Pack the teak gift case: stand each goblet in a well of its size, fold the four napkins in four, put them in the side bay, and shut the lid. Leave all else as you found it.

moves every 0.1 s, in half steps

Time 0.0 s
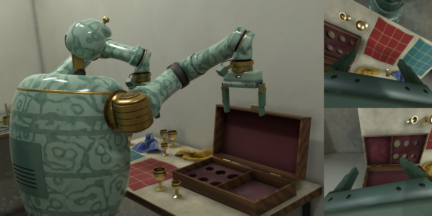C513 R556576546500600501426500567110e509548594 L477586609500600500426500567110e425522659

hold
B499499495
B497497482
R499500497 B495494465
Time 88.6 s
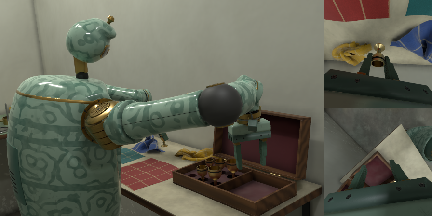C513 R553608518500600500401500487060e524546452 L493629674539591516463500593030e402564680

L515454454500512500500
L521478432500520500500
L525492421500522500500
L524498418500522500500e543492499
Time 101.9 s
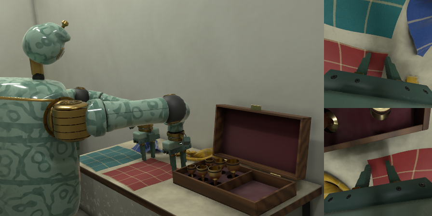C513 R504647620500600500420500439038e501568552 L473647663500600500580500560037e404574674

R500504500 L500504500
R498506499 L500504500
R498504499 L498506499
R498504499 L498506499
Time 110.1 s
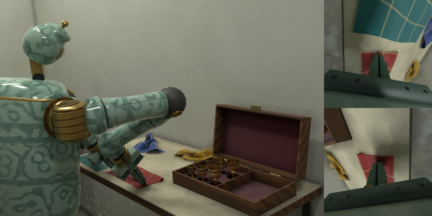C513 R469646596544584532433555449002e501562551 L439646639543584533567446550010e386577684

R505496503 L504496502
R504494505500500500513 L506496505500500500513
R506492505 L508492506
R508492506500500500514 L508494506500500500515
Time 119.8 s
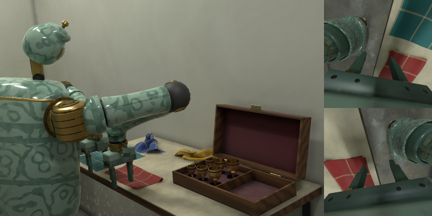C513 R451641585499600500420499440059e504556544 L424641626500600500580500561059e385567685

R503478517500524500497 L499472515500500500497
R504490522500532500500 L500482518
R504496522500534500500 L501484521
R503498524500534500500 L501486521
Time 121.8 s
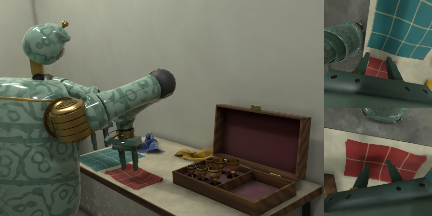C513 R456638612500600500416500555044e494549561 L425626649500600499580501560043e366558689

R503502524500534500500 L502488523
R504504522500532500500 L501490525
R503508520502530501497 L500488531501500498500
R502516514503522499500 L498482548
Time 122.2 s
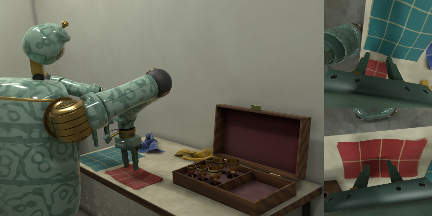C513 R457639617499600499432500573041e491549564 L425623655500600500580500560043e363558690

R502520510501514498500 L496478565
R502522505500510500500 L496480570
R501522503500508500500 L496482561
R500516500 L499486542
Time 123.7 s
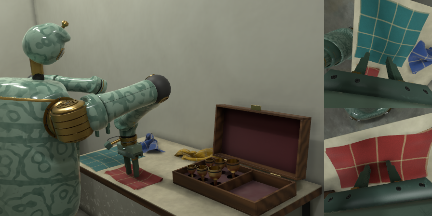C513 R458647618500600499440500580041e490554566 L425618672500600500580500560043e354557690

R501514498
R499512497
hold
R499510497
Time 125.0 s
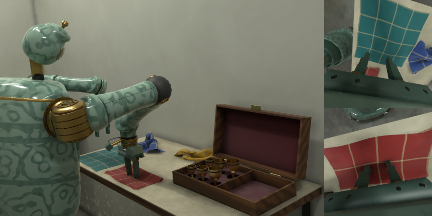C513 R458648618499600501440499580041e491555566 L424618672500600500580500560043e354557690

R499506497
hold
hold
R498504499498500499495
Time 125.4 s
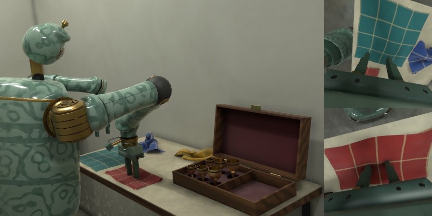C513 R458648618499600500440499580032e491555566 L424618672500600500580500560043e354557690

hold
R501506498
hold
R501504498500500500494
hold
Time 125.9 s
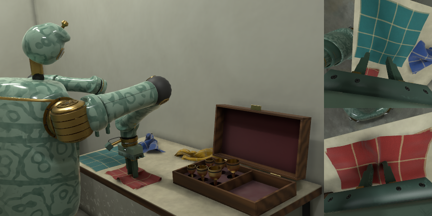C513 R458648619498600500440499580026e491555566 L424618672500600500580500560043e354557690

hold
R499506497
R499506497501500498495
hold
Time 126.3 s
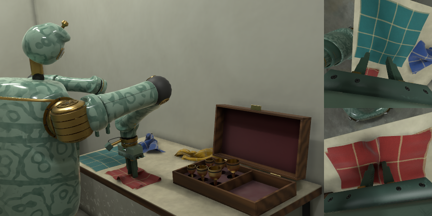C513 R458648618499600501440499580021e491555566 L424618672500600500580500560043e354557690

R501504498498500499500
hold
R501506498500500500495
hold
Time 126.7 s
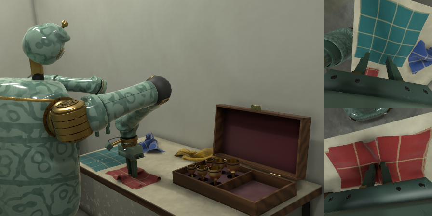C513 R458648618499600500440499580016e491555566 L424618672500600500580500560043e354557690

hold
hold
R501504498498500499492
R501506498498500499492
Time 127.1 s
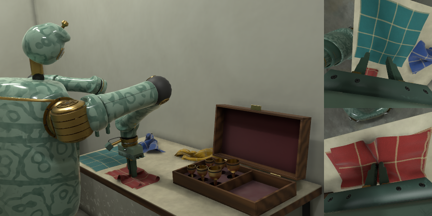C513 R458648618499600500440499580007e491555566 L424618672500600500580500560043e354557690

R498506499500500500495
hold
R501504498
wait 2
R501506498
hold
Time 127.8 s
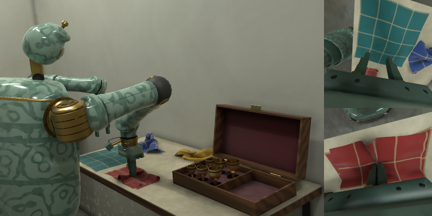C513 R458648619498600500440499580002e491555566 L424618672500600500580500560043e354557690

hold
R501500498
R499496497
R499490497
R498484499
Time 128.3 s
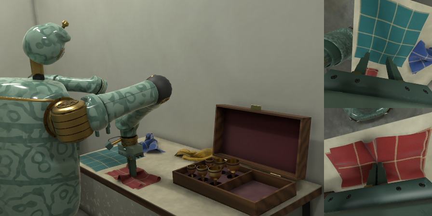C513 R458647618499600500440499580002e491554566 L425618672500600500580500560043e354557690

R500480500
R500478500
R500478500
R498478499
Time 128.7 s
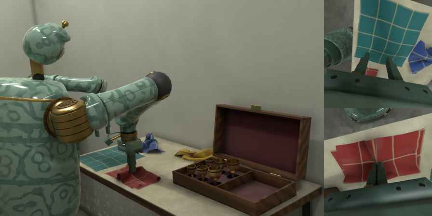C513 R458643618499600500440499580002e491551565 L425618672500600500580500560043e354557690

R498478499
R500478500
R500480500
R498484499
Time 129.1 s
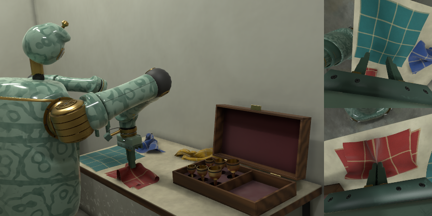C513 R458638618499600500440499580002e491548564 L425618672500600500580500560043e354557690

R499490497
hold
hold
R500500500
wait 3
R497500501
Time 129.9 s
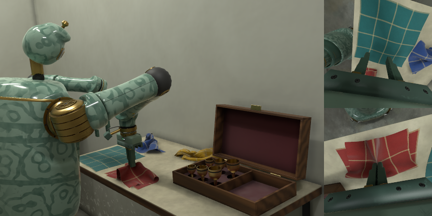C513 R458637618499600500440499580002e491547564 L425618672500600500580500560043e354557690

hold
hold
hold
hold
R504502502
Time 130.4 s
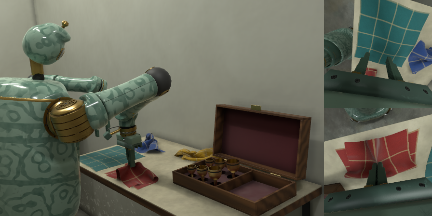C513 R458638619499600500440499580002e491548564 L425618672500600500580500560043e354557690

R507506504
R509510505
R511512505
R510514507
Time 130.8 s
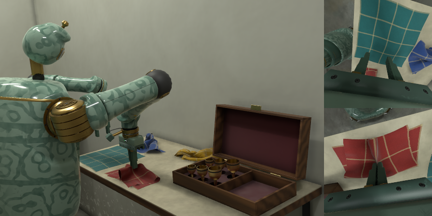C513 R460640620499600500440499580002e491550564 L425618672500600500580500560043e354557690

R510516507
R510518507
R508520506
R504518505
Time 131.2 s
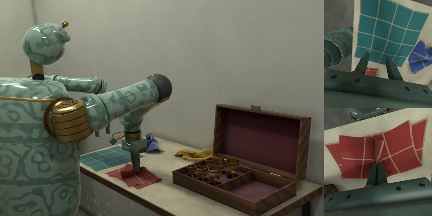C513 R462644621498600500440499580002e491553565 L425618672500600500580500560043e354557690

R502516501
R500516500
R500514500
hold
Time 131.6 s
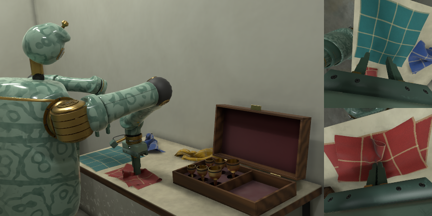C513 R462647622498600500440499580002e491556566 L425618672500600500580500560043e354557690

R498504499
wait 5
R500500500
hold
R501502498500500500512
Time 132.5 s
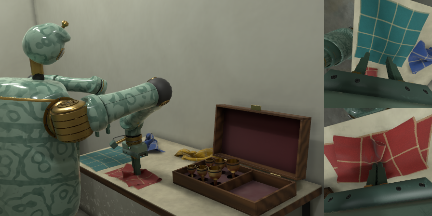C513 R462648622499600500440499580002e491556566 L425618672500600500580500560043e354557690

hold
R498500499
R498498499
R498496499500500500506
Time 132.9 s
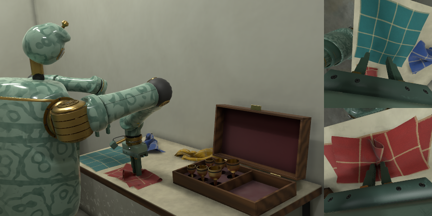C513 R462648622499600500440499580014e491556566 L425618672500600500580500560043e354557690

R500498500
R500500500500500500506
hold
R498502499500500500506
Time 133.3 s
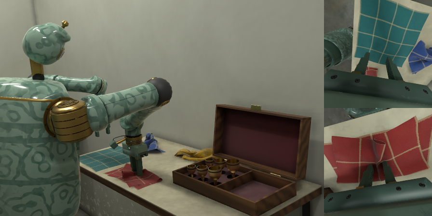C513 R462648622498600500440499580026e491556566 L425618672500600500580500560043e354557690

hold
R500502500501500498506
hold
R501502498500500500506
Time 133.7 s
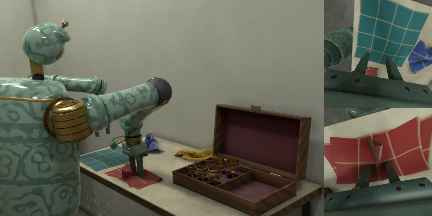C513 R462648622499600500440499580038e491556566 L424618672500600500580500560043e354557690

hold
R498500499500500500506
hold
R500502500
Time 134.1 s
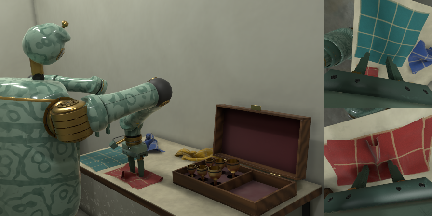C513 R462648622499600500440499580049e491556566 L425618672500600500580500560043e354557690

hold
hold
R500496500
R498490499
R496482495
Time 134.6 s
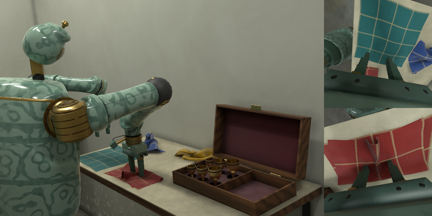C513 R462647622499600500440499580050e491556566 L425618672500600500580500560043e354557690

R493476492
R488470489
R483468489
R483470489
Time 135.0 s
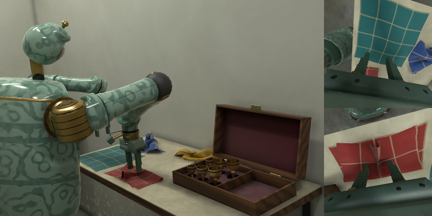C513 R459642620499600500440499580050e491551565 L425618672500600500580500560043e354557690

R486476488
R490486493
hold
hold
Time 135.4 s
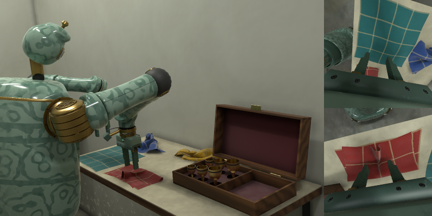C513 R457638618499600500440499580050e491548564 L425618672500600500580500560043e354557690

hold
R497500496
R492502494
R484506487
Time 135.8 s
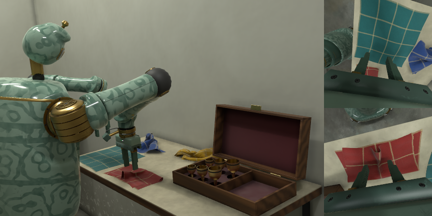C513 R456639618499600500440499580050e491548564 L425618672500600500580500560043e354557690

R477512484
R473518482
R473524482
R481530488
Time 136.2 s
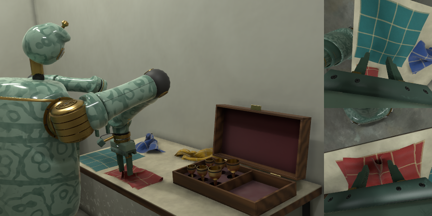C513 R451643614499600500440499580050e490549566 L425618672500600500580500560043e354557690

R492530494498498499500
R496522498
R498514499500500500500
hold
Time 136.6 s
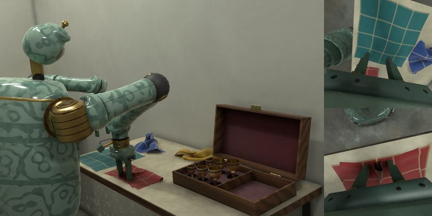C513 R450648614499600499440500580050e489552567 L425618672500600500580500560043e354557690

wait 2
R500502500
R500504500
R501504498
hold
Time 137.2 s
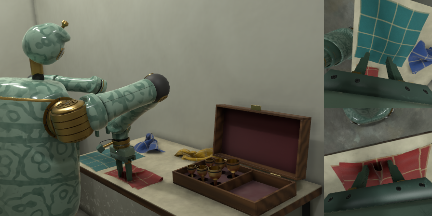C513 R451648614499600500440500580050e489553567 L424618672500600500580500560043e354557690

hold
hold
R500502500500500500506
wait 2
R501504498
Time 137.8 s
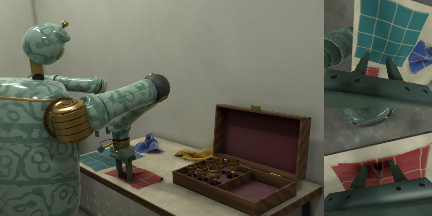C513 R451648614499600500440499580055e490553567 L425618672500600500580500560043e354557690

R501502498498500499507
hold
hold
hold
hold
hold
R500504500
hold
R500502500
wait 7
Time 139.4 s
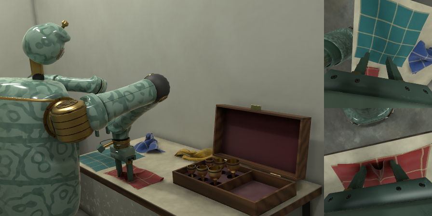C513 R451648614499600499440500580062e490553567 L425618672500600500580500560043e354557690

hold
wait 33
R501504498501500498506
hold
R498502499
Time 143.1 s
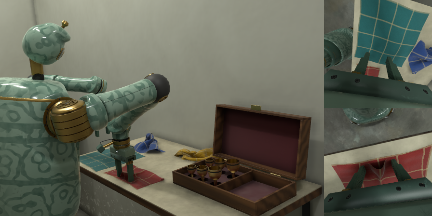C513 R451648614499600500440499580068e490553567 L425618672500600500580500560043e354557690

hold
R501502498498500499506
R501502498
hold
hold
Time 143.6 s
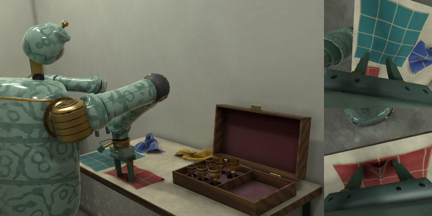C513 R451648614499600499440500580074e489553567 L424618672500600500580500560043e354557690

R500502500500500500506
hold
hold
R501504498
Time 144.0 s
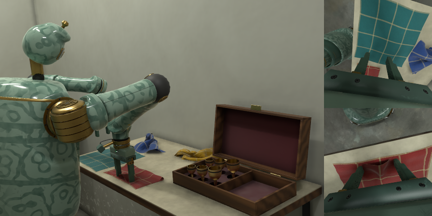C513 R451648614499600500440499580080e490553567 L425618672500600500580500560043e354557690

R501502498498500499506
hold
hold
hold
R498504499501500498506
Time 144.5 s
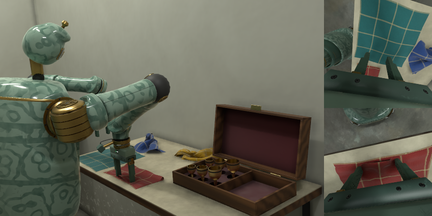C513 R451648614499600499440500580086e490553567 L425618672500600500580500560043e354557690

hold
R500502500
hold
R501502498498500499506
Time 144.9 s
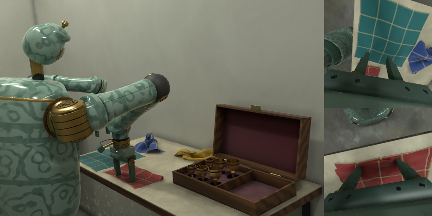C513 R451648614499600500440499580091e490553567 L425618672500600500580500560043e354557690

hold
hold
hold
R498504499500500500506
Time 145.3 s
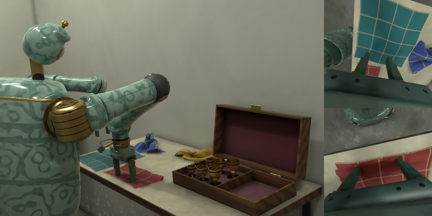C513 R451648614499600500440500580103e490553567 L425618672500600500580500560043e354557690

hold
R501502498
hold
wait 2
R500494500 L505500496500504500500
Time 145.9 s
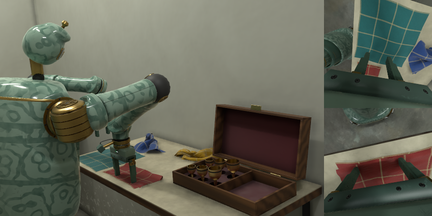C513 R451648614498600500440499580103e490553567 L425618672500600500580500560043e354557690

R498486499499500497497 L509502491500508500500
R498480499 L517502484500516500500
R496480498501500498500 L523504478500522500500
R496486500504500497500 L530504473500530500500
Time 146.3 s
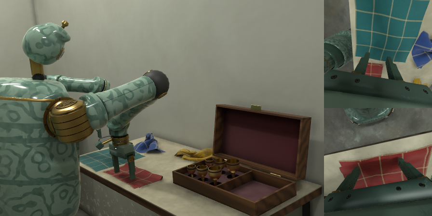C513 R450644614500600500440500580100e489550567 L429619668500600500588500548043e359557690

R496492500505500496494 L534504468500534500503
R497496501503500495500 L535504466500534500500
R498496499503500495496 L535506466500534500503
R498496499 L535506466500536500500
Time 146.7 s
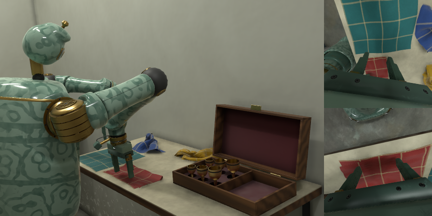C513 R450643614504600502440500580090e488548568 L436621662499600500597501524048e369559689

R498496499504500497496 L533504465500536500500
R497498501505500496500 L533504465500534500500
R496498500504500493496 L535506466501534498503
R496496500503500495500 L535506466501534498500
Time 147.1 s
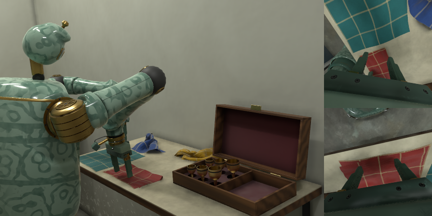C513 R449643614507600505440500580082e487547568 L443622655499600500600501502051e378560687

R496496500503500495497 L535504466498536499500
R498498499505500496500 L535504466500536500500
R498498499505500496496 L533506465500534500503
R496496500505500496500 L534504464500534500500
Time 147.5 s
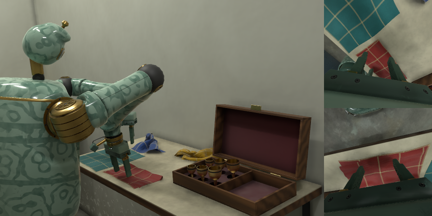C513 R449643614510599508440500580075e485545569 L451623647499600500596501473054e388563684

R496496500503500495496 L533504465500536500500
R496498500503500495500 L533506465501536498500
R496498500503500495495 L533510465499534497500
R496498500505500494500 L531518466498534499500
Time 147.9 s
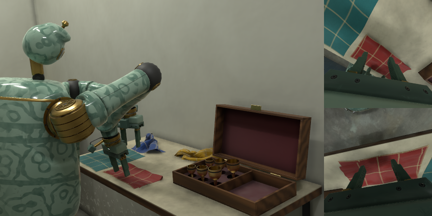C513 R448642614514599509440501580066e483544571 L458624641500600500587500451054e397565680

R496498500506500492495 L529530465500534500503
R495500502507500490500 L527542464500534500500
R495502502509500491496 L523548464501534498500
R496502500509500491500 L518546469501532498500
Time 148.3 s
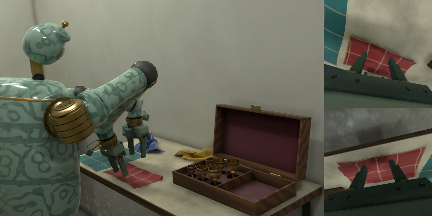C513 R447643614521597515440500580057e480542573 L464634633499600500570500429057e404573674

R496500500507500490500 L516540472501528498500
L513528480500518500500
R497500501502500496500e498508504 L506516488500512500500
Re504510500 L503508495
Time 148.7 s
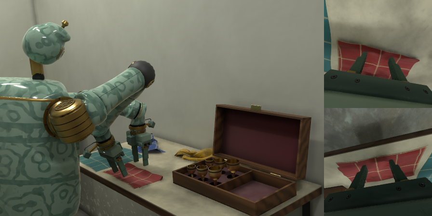C513 R447643614525595518440501580057e478542575 L467640629499600500560501420057e408578670

hold
hold
hold
L498500499
R499502497500500500497 L501504498500500500497
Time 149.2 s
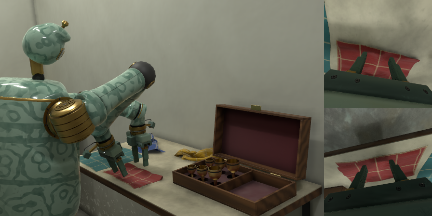C513 R447643614525595518440501580057e479543575 L467640629500600500560500420057e408579670

R501504498 L502508496500500500497
R500508500 L502512496
R498510499502500501500 L502518496
R499510497 L502520496499500497500
